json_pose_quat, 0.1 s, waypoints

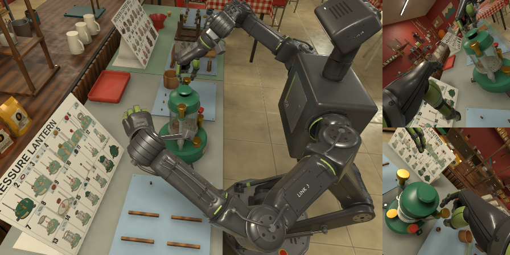R 467 -75 270, 0 -2 -100, 98 17 0, 11, tips 0 28 124, 30 64 126, 7 45 70, -10 42 63, -21 40 57. L 564 188 244, 13 -35 -93, -36 85 -37, 96, tips 15 24 116, 21 -118 117, 4 -118 118, -12 -119 114, -28 -114 95. Base. Camera 411 702 808, 3 -71 -71, -99 -9 5
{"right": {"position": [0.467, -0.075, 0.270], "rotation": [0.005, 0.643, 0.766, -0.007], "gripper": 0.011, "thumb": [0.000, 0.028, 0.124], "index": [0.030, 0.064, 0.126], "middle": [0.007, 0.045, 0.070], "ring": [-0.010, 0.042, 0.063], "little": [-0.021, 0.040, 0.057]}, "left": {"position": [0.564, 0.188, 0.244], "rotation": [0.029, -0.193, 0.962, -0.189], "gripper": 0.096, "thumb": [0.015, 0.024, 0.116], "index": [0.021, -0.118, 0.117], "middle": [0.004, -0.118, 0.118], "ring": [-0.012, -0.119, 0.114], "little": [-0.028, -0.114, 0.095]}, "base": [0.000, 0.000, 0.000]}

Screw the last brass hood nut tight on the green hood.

{"right": {"gripper": 0.000, "thumb": [0.010, 0.043, 0.123], "index": [0.024, 0.049, 0.122], "middle": [0.007, 0.045, 0.069], "ring": [-0.010, 0.042, 0.062], "little": [-0.021, 0.040, 0.056]}, "left": {"position": [0.564, 0.189, 0.244], "rotation": [0.031, -0.195, 0.962, -0.187], "thumb": [0.016, 0.024, 0.116], "index": [0.021, -0.118, 0.116], "little": [-0.028, -0.116, 0.093]}}
